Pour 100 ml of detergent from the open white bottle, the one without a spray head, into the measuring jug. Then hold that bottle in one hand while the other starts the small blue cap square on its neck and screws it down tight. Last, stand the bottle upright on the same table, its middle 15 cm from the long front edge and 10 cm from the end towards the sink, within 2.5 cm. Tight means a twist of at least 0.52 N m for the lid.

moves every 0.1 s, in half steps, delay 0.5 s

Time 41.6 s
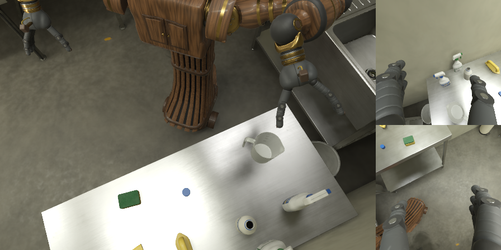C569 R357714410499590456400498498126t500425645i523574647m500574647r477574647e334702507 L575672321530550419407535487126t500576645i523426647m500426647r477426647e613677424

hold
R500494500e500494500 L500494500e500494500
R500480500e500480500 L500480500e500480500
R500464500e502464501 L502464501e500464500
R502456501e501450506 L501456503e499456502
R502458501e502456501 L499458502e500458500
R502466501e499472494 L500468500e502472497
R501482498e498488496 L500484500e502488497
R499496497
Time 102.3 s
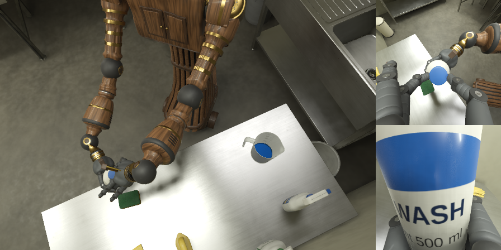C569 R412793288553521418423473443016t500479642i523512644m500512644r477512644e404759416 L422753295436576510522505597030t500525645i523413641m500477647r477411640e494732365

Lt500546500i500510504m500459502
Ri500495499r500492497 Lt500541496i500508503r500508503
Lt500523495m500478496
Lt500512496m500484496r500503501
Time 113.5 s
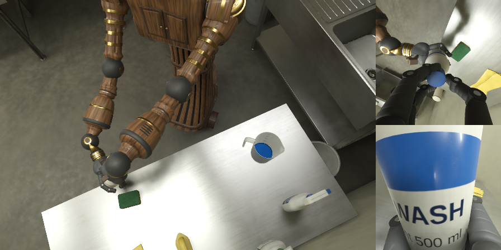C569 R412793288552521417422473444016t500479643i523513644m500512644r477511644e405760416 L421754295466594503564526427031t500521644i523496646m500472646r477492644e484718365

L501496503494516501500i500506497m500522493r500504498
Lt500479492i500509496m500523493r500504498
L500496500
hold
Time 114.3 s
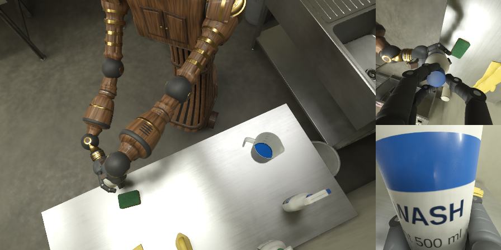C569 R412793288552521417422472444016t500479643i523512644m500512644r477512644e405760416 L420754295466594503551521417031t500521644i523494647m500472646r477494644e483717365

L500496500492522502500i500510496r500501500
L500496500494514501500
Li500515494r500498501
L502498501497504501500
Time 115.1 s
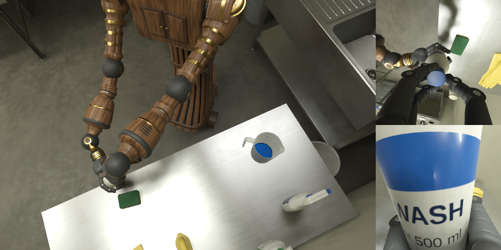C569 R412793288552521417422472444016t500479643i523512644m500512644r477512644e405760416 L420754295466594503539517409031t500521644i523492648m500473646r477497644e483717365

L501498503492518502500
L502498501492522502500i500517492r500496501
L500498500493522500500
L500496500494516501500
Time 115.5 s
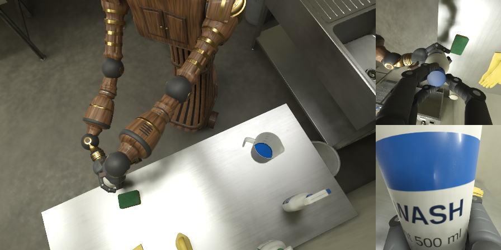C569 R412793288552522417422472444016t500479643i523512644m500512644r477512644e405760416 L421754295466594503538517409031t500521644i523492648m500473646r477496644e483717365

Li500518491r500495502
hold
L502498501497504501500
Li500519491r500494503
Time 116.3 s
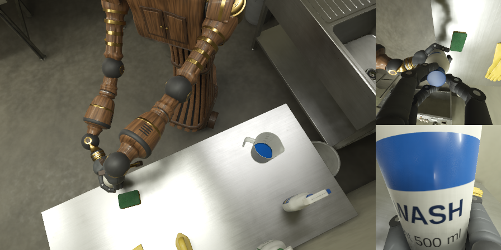C569 R412793288551521417422472444016t500479643i523512644m500512644r477512644e405760417 L420754295466594503525512404031t500521644i523491648m500473646r477497643e483717365

L501498503490524501500
L500498500492524502500t500478491i500520490r500492503
Rt500519492i500495499r500492497 L500496500494516501500
hold
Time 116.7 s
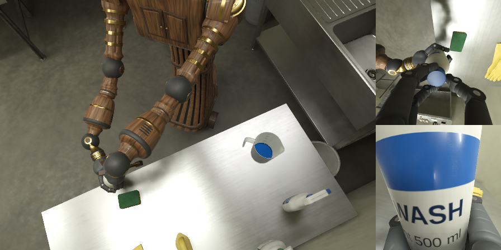C569 R412793288551521417422472444016t500479643i523512644m500512644r477512644e405760417 L420754295466594503524512404031t500521644i523491648m500473646r477497644e483717365

hold
Lt500483494i500516493m500517495r500493503
Rr500494498 Lt500494498i500506498m500506499r500498501
Lt500501500i500499500m500499500r500499500
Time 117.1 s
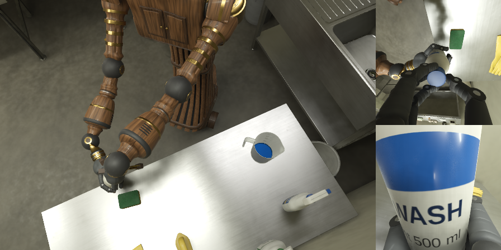C569 R412793288551521417422472445016t500479643i523512644m500512644r477512644e405760417 L420754295466594503511507401031t500521644i523491648m500473646r477497644e483717365

Lt500502500i500499500m500498500r500497500
Lt500503500i500499499m500497500r500495500
Lt500504500i500498499m500497500r500493501
Lt500512500i500482498m500488500r500475503
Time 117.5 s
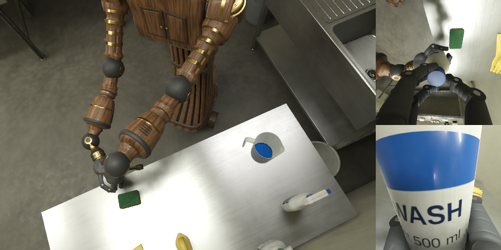C569 R412793288551521417422472445015t500479642i523513644m500512644r477511643e405760417 L420754295466594503511507401032t500522645i523489648m500472646r477497644e483717365

Li500481497m500485499r500471503
Lt500507500i500482497m500486499r500463502
Li500486498m500495500r500470500
Li500496500m500503500r500491500
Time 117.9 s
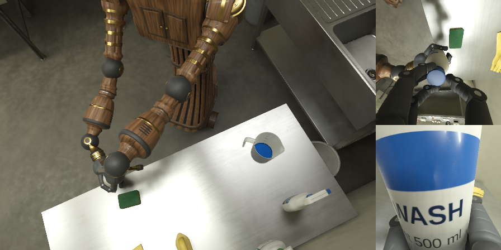C569 R412793288553522418423472443015t500479642i523513644m500512644r477511643e404760416 L420754295466594503509506401039t500525645i523485648m500468646r477497643e483717365

Li500501501m500508501r500504501
Li500504501m500509500r500508501
Li500503501m500509500r500506501
hold
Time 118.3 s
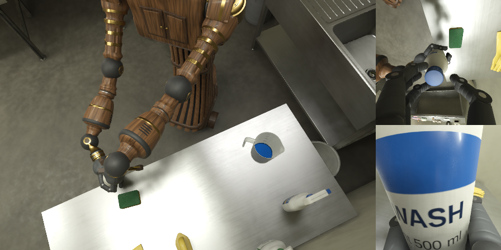C569 R412793288553521418423473443015t500480642i523512644m500512644r477511643e404759416 L420754295466594503509506401062t500534645i523467645m500455646r477466646e483717365

L502496501
L509480501
L513464501
L517460504506492506500
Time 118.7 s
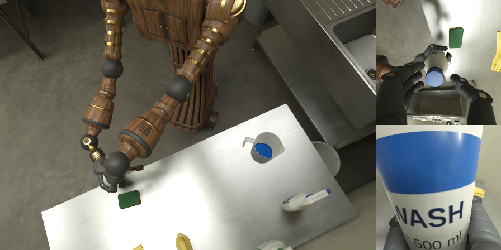C569 R412793288553522418423473442015t500480642i523512644m500512644r477511643e404759416 L420754295466594503509506401055t500534645i523466646m500462646r477465646e483717365

L520468506514482511500t500505500i500496500m500496500r500496500
L522488510525470516500t500513500i500488500m500488500r500487500
R502498501r500494499 L523502512534458522500t500521500i500480500m500480500r500479500
R509498504501498498500 L527512513538454522500t500520500i500481500m500481500r500481500
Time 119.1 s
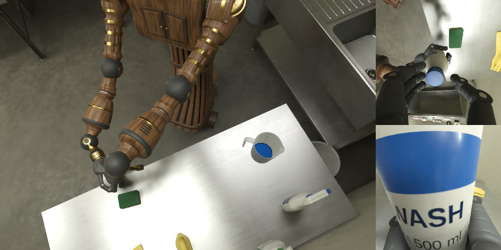C569 R412793288553522418423473442015t500480642i523512644m500512644r477511643e404759416 L421751295466594503509506401050t500534645i523467647m500466646r477467647e484717365

R520500510500494496500 L532516513541454522500m500488500
R530500517500490493500 L535516516544454521500
R539498521502488489500 L537516517544454521500
R544498524502486489500 L540518516545456522500
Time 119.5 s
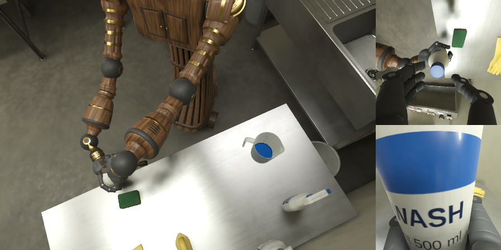C569 R412793288553522418423473442015t500480642i523512644m500512644r477511643e404759416 L426747297453588509529525407070t500544645i523457647m500456647r477456647e489724364

R546498525502486489500 L543520518546456520500
R546498525503484488500 L545520519547458519500
R549498524501484487500 L544520521549460520500
R547498523500484488500 L542520523549460520500
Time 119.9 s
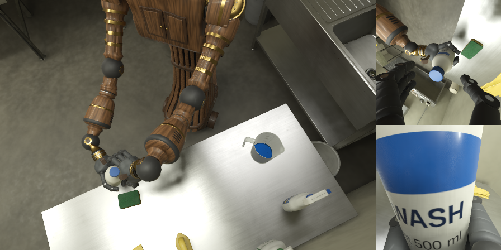C569 R417793291559519421425477438015t500480642i523512644m500512644r477512644e406761417 L432750299438577515549553431094t500557645i523445647m500445647r477445647e500738365

R546500525502484489500 L539522525549460520500
R546498525502486489500 L536522526551462521500
R546500525503486488500 L533522526551464521500
R546498525501484487500 L529524526552466519500
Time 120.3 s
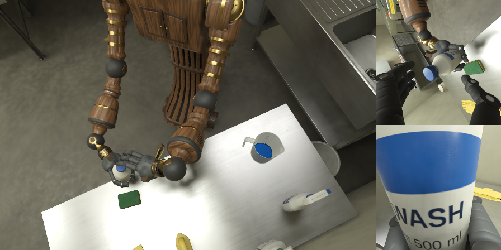C569 R429793296570514430431485429015t500480642i523512644m500512644r477512644e409762418 L442754304420558516554581479095t500557645i523444647m500444647r477444647e513753370

R547498523500484488500 L526524526552466522500
R544500521502486489500 L524524525554468523500
R539500521501488491500 L522524524554468523500
R530498517502490494500 L521524523554470523500
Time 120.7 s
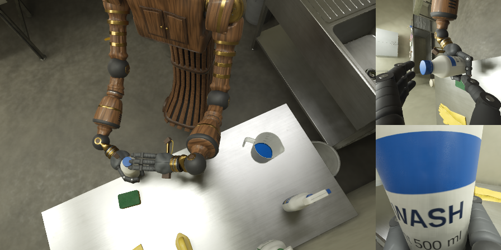C569 R438793301577509437438491422015t500480642i523512644m500512644r477512644e412763418 L449758308410542510543588520095t500557645i523444647m500444647r477444647e527766380

R520498510500492496500 L520524525553470525500
R508498505 L519526522553470525500
L520528520553472525500
L520528520554474528500
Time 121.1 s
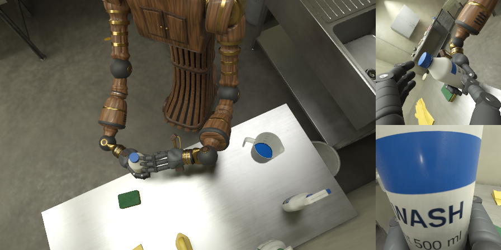C569 R449793307585501447447498415015t500480642i523512644m500512644r477512644e414762417 L455764314403523497515572567095t500558645i523444647m500444647r477444647e538775393

R500498500 L519528519552474527500t500497500i500503500m500503500r500503500
L504524512544478524500t500494500i500502500m500502500r500502500
L486518503533484519500t500497500i500503500m500503500r500503500
L459510490518492509500t500496500
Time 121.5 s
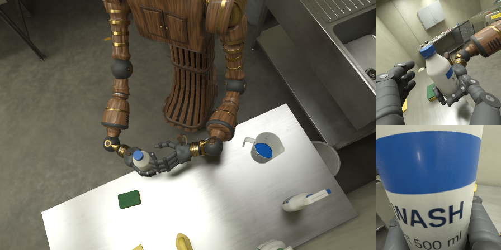C569 R452793308586500450450499414015t500480642i523512644m500512644r477512644e415762417 L459769318402510484490544589095t500558645i523444647m500444647r477444647e546781408

L438504481t500492500i500504500m500504500r500504500
L439498480t500500501i500501500m500501500r500501500
L452498483t500496500i500504500m500504500r500504500
L463498488t500499500i500505500m500505500r500505500
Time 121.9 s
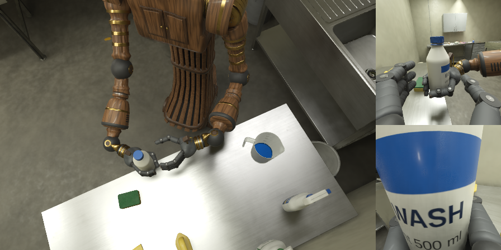C569 R452793308586500450450499414015t500480642i523512644m500512644r477512644e415762416 L462774320405500468468506595091t500554645i523446647m500446647r477446647e546785419

L470498490500500500500
L482500495t500498500i500505500m500505500r500505500
Lt500498500i500505500m500505500r500505500
L500498500t500497500i500505500m500505500r500505500
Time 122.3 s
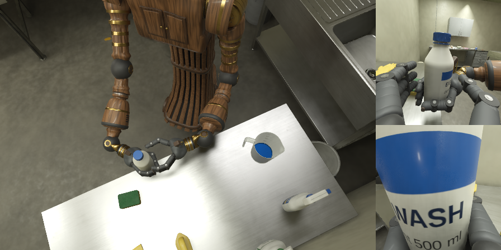C569 R452793308586500450450499414015t500480642i523512644m500512644r477512644e415762416 L450775316406500466466500594085t500551645i523449647m500449647r477449647e533785416

Lt500497500i500505500m500505500r500505500
Lt500497500i500505500m500505500r500505500
Lt500496500i500505500m500505500r500505500
Li500505500m500505500r500505500
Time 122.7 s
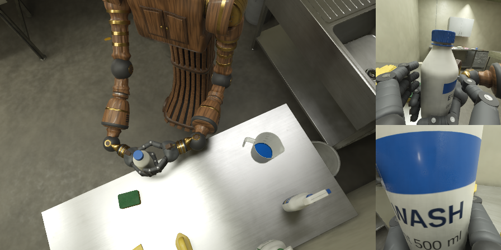C569 R452793308586500450450499414015t500480642i523512644m500512644r477512644e415762416 L444775315406500466466500594077t500549645i523454647m500454647r477454647e528785414

Lt500496500i500505500m500499500r500499500
Lt500494500i500503500m500503500r500503500
Lt500484498i500507499m500508499r500508499
Lt500474495i500512498m500514498r500514498
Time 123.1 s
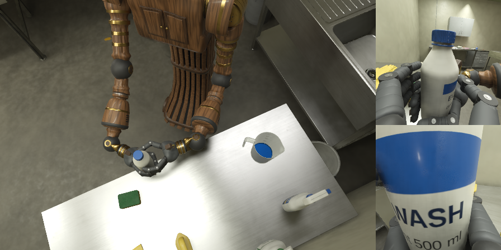C569 R452793308586500450450499414015t500480642i523512644m500512644r477512644e415762416 L444775314406500466466500594070t500547645i523460647m500459647r477459647e528785414

Lt500473495i500514498m500515498r500515498
Lt500472494i500516497m500517497r500517497
hold
hold
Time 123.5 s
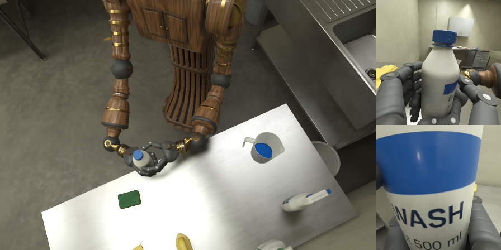C569 R452793308586500450450499414015t500480642i523512644m500512644r477512644e415762416 L444775314406500466466500594067t500545645i523461647m500460647r477460647e528785414

Lm500516498r500516498
L501500503
hold
hold
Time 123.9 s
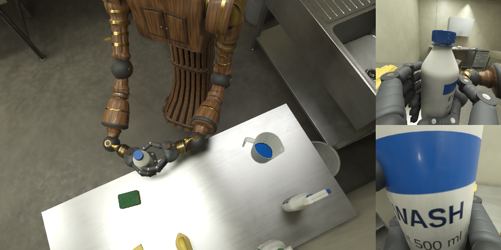C569 R452793308586500450450499414015t500479642i523512644m500512644r477512644e415762416 L444775314406500466466500594064t500543645i523462646m500462646r477461646e528785414

hold
Rt500510497i500497499m500497499r500497499
Rt500501500i500499500m500499500r500499500
Rt500499500i500501500m500501500r500501500
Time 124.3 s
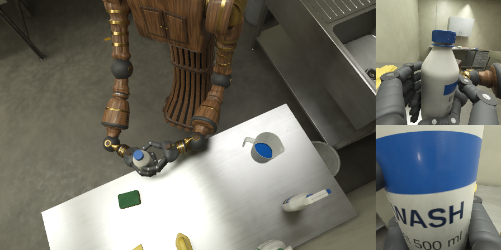C569 R452793308586500450450499414016t500478642i523512644m500512644r477512644e415762417 L444775314406500466466500594064t500543645i523462646m500461646r477461646e528785414

Rt500499500i500503500m500503500r500503500
Rt500498499i500504500m500504500r500504500
Rt500493500i500514501m500514501r500514501
Rt500481501i500520502m500523501r500527501
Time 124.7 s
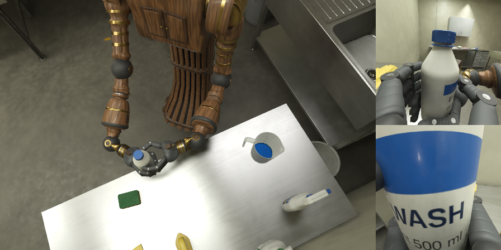C569 R452793308586500450450499414018t500477643i523513644m500513644r477512644e415762417 L444775314406500466466500594064t500543645i523462646m500461646r477461647e528785414

Rt500470500i500527502m500531501r500529502
Rt500468499i500523501m500523501r500523501
Rt500485501r500512501
Rt500500501i500507500r500505500
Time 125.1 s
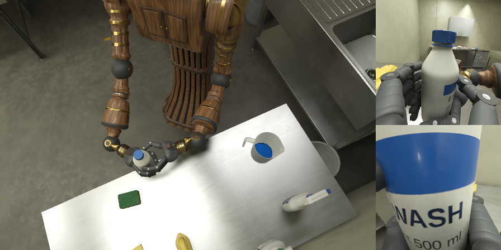C569 R452793308586500450450499414025t500473643i523516644m500516644r477516644e415762417 L444775315406500466466500594063t500543645i523463646m500462647r477462647e528785415

Rt500507501
Rt500499501i500509500m500508500r500508500
Rt500492500i500513500m500512500r500512500
Ri500511500
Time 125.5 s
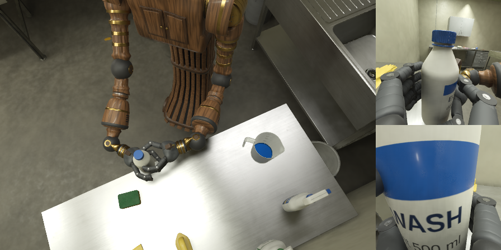C569 R452793308586500450450499414083t500445644i523544647m500545646r477545647e415762416 L444776315406500466466500594063t500543645i523463646m500462647r477462647e528785415

hold
hold
hold
hold
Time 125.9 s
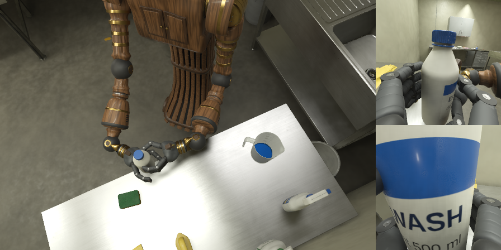C569 R452793308586500450450499414092t500444645i523554647m500554647r477554647e415762416 L444775315406500466466500594063t500543645i523463646m500462647r477462647e528785415

hold
L510500495
L530498484
L545498474
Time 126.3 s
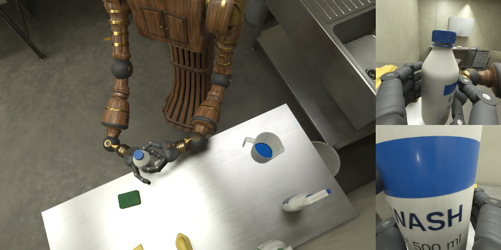C569 R452793308586500450450499414102t500440645i523560647m500559646r477559647e415762416 L444775315406500466466500594063t500543645i523463646m500462647r477462647e528785415

L552498472
L558500469
L567498463
L574498462500498500500
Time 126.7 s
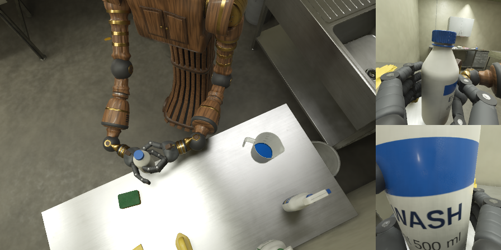C569 R452793308586500450450499414103t500439645i523560647m500559646r477559647e415762416 L446776314406500466466500594063t500543645i523463646m500462647r477462647e531784413

L583498468500494500500
L589502496498482499500
L590508537499468497500
L585508572498460499500
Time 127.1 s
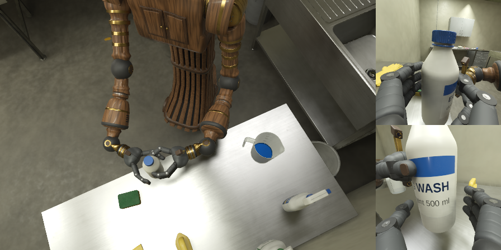C569 R452793308586500450450499414103t500439645i523560647m500559646r477559647e415762416 L460776305406500466466500594063t500543645i523463646m500462647r477462647e541781406

L574504588497460501500
L564502592499458502500
L565498590501456503500
L571494589500454504500
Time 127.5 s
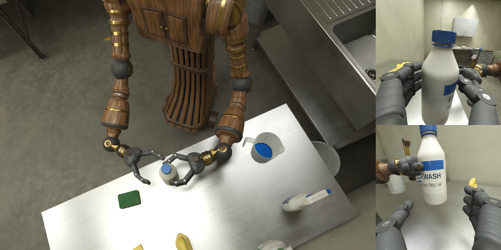C569 R452793308586500450450499414103t500439645i523560647m500559646r477559647e415762416 L477776302410501457457501590063t500543645i523463646m500462647r477462647e559779412

L578488586500454504500
L585484582501452506500
L591482576501450506500
L597484570501448503500
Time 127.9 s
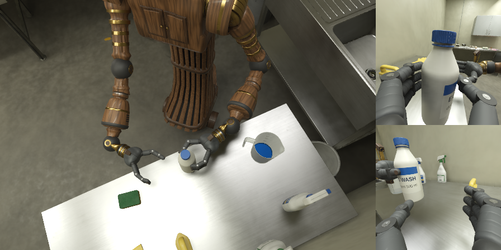C569 R452793308586500450450499414103t500439645i523560647m500559646r477559647e415761416 L494778321427501432432501573063t500543645i523463646m500462647r477462647e579774439

L602488564502448501500
L606492557502450501500
L610496555503450499500
L611502553504450498500
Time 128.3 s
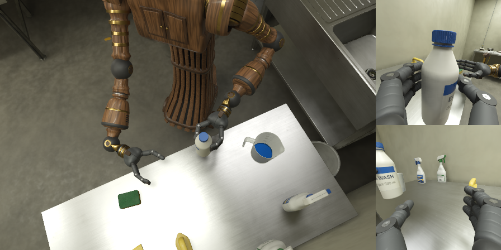C569 R452793308587500450450499414103t500439645i523560647m500559646r477559647e415761416 L515775340459500409409498541063t500543645i523463646m500462647r477462647e592761460

L612508549505450496500
L612512544503450495500
L613516540503450495500
L614522534503450495500
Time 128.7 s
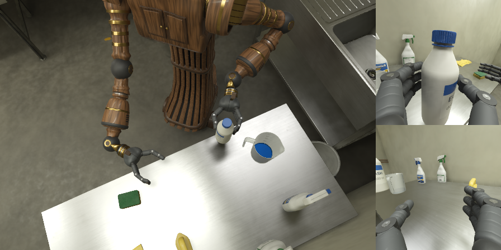C569 R452793308586500450450499414103t500439645i523560647m500559646r477559647e415762416 L536774352491502400400497509063t500543645i523463646m500462647r477462647e600747470

L617528521502452494500
L620530506500452493500
L618528484497454493500
L609524464493456496500
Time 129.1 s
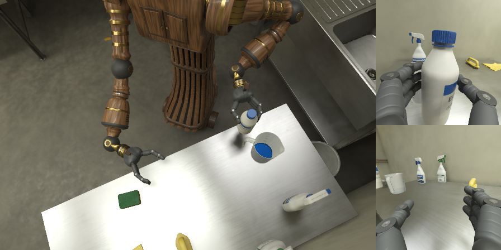C569 R452793308586500450450499414103t500439645i523560647m500559646r477559647e415762416 L564777363531506405405501469063t500543645i523463646m500462647r477462647e605738470

L594520447490462501500
L573522447489472502500
L541532467
L515540488497494501500
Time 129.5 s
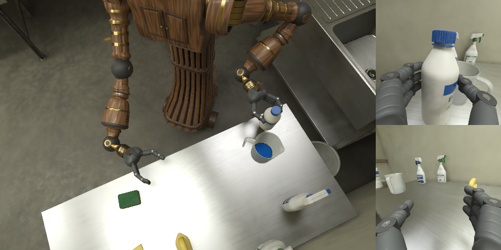C569 R452793308586500450450499414103t500439645i523560647m500559646r477559647e415762416 L587782365558505419419505442063t500543645i523463646m500462647r477462647e610736458

L503536499
L499528502
L499522502
L498516499
